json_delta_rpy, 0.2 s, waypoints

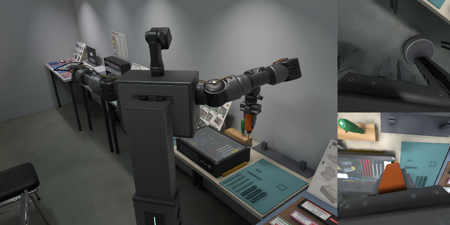R 416 -417 273, 0 0 -100, -42 -91 0, 42. L 369 366 232, 0 0 -100, -44 -90 0, 20. Base. Camera -1128 -417 1054, 87 28 -42, 27 -96 -7

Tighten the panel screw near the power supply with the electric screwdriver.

{"right": {"position": {"x": -0.2, "y": -0.5, "z": -3.9}, "grip": 0.29}, "left": {"position": {"x": -0.2, "y": 0.4, "z": -0.1}}, "base": {"forward": 0.2, "left": 0.0, "turn_left": 0.0}}
